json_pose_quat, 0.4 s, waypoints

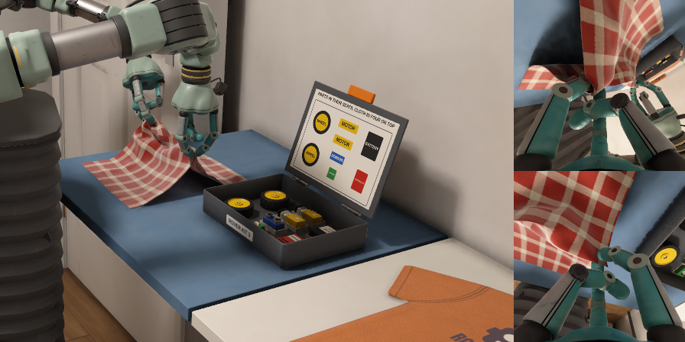R 502 67 875, 0 -1 -100, 19 -98 1, 14, tips 0 28 102, 9 1 145, -8 1 145. L 452 263 879, 8 -67 -73, 99 -3 14, 13, tips 0 -28 102, 8 -1 146, -6 -3 144. Base. Camera 94 -1545 1494, 30 88 -37, 95 -30 6
{"right": {"position": [0.502, 0.067, 0.875], "rotation": [0.003, 0.996, 0.094, -0.001], "gripper": 0.014, "thumb": [0.000, 0.028, 0.102], "index": [0.009, 0.001, 0.145], "middle": [-0.008, 0.001, 0.145]}, "left": {"position": [0.452, 0.263, 0.879], "rotation": [0.297, 0.687, 0.628, -0.212], "gripper": 0.013, "thumb": [0.000, -0.028, 0.102], "index": [0.008, -0.001, 0.146], "middle": [-0.006, -0.003, 0.144]}, "base": [0.000, 0.000, 0.000]}

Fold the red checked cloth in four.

{"right": {"position": [0.503, 0.066, 0.884], "rotation": [0.002, 0.995, 0.100, 0.001], "gripper": 0.000, "thumb": [0.000, 0.027, 0.100], "index": [0.002, 0.001, 0.142], "middle": [-0.001, 0.000, 0.141]}, "left": {"position": [0.453, 0.262, 0.889], "rotation": [0.294, 0.692, 0.628, -0.201], "gripper": 0.000, "thumb": [0.000, -0.028, 0.101], "index": [0.003, -0.002, 0.144], "middle": [-0.001, -0.001, 0.142]}}
